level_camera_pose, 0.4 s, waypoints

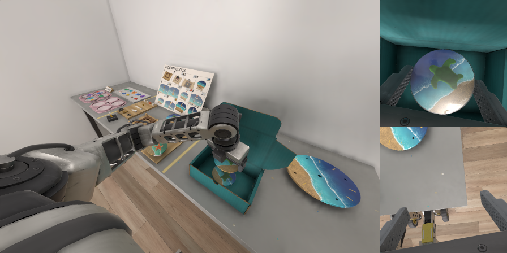R 417 183 1, 9 98 15, 83 0 -55, 104. L 130 350 286, 27 93 26, 68 1 -73, 88. Base. Camera 451, 0 59 81, 100 0 0
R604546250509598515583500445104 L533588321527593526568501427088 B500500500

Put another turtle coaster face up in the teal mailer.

L533593321527593525568500427070
